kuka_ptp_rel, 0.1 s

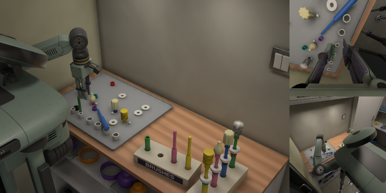R joints -95 108 58 121 56 106 36, 517 161 149, 0 -1 -100, -95 -31 1, 26. Torso joints 590. Base. Camera -240 -874 993, 60 56 -57, 67 -74 -2

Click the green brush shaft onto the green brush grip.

PTP_REL {A1 -1.76, A2 0.67, A3 1.72, A4 -1.06, A5 0.75, A6 -1.15, A7 3.36}
